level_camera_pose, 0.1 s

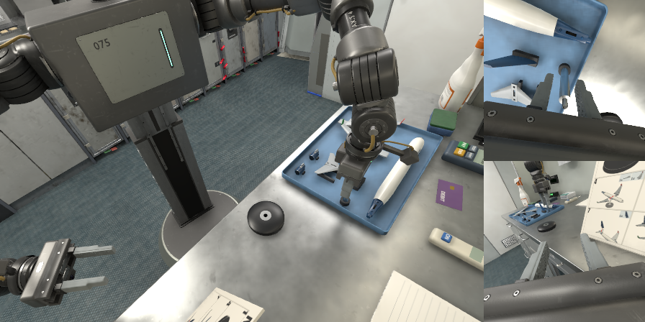R -325 462 191, 99 11 12, 12 0 -99, 50. L 206 505 372, -1 100 0, -61 -1 -79, 35. Base. Camera 574, -8 72 69, 99 11 0
R419615298599511512512500401050 L551626343499600500439499421035 B500500500

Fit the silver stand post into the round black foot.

L551626343499600500438499421000
